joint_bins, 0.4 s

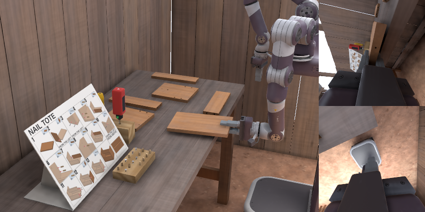R joints 1 44 35 124 0 -24 11, 259 -192 823, 1 0 -100, -21 -98 0, 0. L joints 75 81 83 32 -71 -94 -105, 316 331 786, 100 8 -3, -3 0 -100, 20. Torso joints 777. Base. Camera -41 1997 1663, 33 -84 -42, -93 -36 0

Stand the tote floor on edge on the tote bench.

128 128 128 128 128 128 128 0 106 15 165 188 139 148 127 0 128 128 128 128
